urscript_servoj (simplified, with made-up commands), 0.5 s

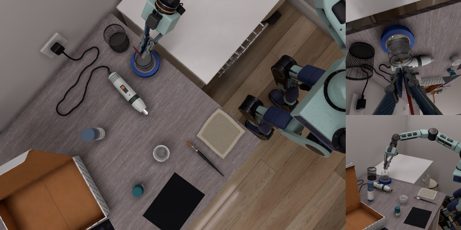R joints 12 71 69 60 152 -58 120, 649 353 139, -1 65 -76, -100 -1 1, 6. Torso joints 249. Camera 408 487 1047, 2 -3 -100, -76 -65 1
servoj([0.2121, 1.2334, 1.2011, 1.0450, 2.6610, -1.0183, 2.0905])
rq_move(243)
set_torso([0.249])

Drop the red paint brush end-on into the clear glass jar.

servoj([0.2173, 1.2746, 1.2309, 1.0472, 2.6093, -1.0125, 2.0952])
rq_move(255)
